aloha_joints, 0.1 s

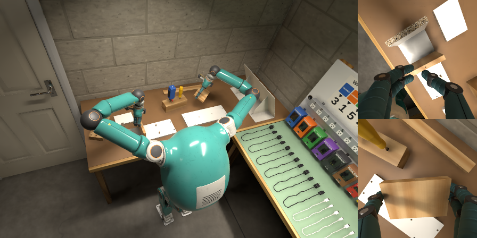R joints 83 91 -51 104 101 -83 91, 503 -340 145, 18 15 -97, 58 -81 -1, 125, tips 0 -74 145, 12 67 145, -12 69 148. L joints 147 83 -110 130 -63 76 32, 359 203 175, 0 0 -100, 82 -57 0, 15, tips 0 17 146, 12 -15 147, -12 -15 147. Torso joints 433. Base. Camera -438 450 1234, 53 -36 -77, -43 -89 12
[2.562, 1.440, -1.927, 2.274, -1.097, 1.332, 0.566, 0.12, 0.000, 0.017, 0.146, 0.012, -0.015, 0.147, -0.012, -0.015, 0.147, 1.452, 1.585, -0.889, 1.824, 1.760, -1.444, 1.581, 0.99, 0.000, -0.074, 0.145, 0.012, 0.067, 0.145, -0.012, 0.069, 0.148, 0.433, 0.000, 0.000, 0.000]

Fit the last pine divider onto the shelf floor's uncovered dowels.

[2.560, 1.439, -1.928, 2.274, -1.098, 1.331, 0.567, 0.12, 0.000, 0.017, 0.146, 0.012, -0.015, 0.147, -0.012, -0.015, 0.147, 1.358, 1.700, -0.820, 1.984, 1.874, -1.237, 1.438, 0.87, 0.000, -0.050, 0.150, 0.012, 0.038, 0.149, -0.012, 0.055, 0.152, 0.433, 0.000, 0.000, 0.000]
